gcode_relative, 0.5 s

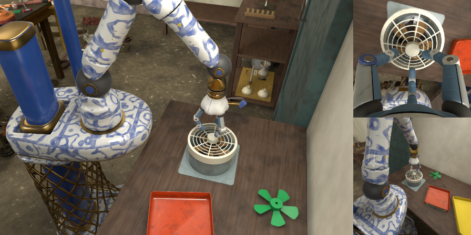R 454 3 165, 0 0 -100, -48 -88 0, 53, tips 0 -40 146, 28 16 145, -28 16 145. Base. Camera 404 -755 879, -8 74 -66, 99 10 0

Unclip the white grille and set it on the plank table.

G91 G1 X3.6 Y-0.7 Z-14.1 A0.0 B-0.4 C0.0 S51.6
M100 (thumb) 0.0 2.2 0.6
M100 (index) 0.5 0.0 2.6
M100 (middle) -0.5 0.0 2.6
